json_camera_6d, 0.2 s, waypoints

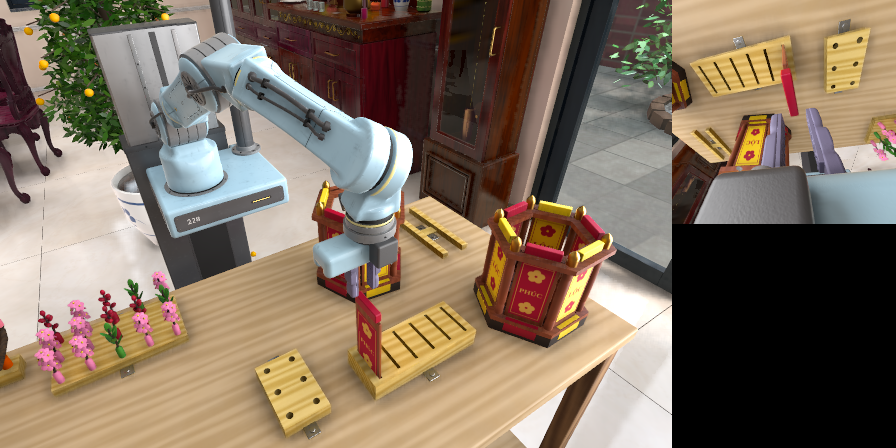R 49 82 591, 4 82 57, -86 32 -39, 23. Camera 615, -4 -82 -57
{"arm": {"position": [0.049, 0.082, 0.591], "rotation": [0.501, 0.474, -0.724, -0.864, 0.316, -0.391], "gripper": 0.023}}

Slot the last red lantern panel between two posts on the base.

{"arm": {"position": [0.049, 0.096, 0.600], "rotation": [0.501, 0.478, -0.721, -0.864, 0.322, -0.387], "gripper": 0.018}}
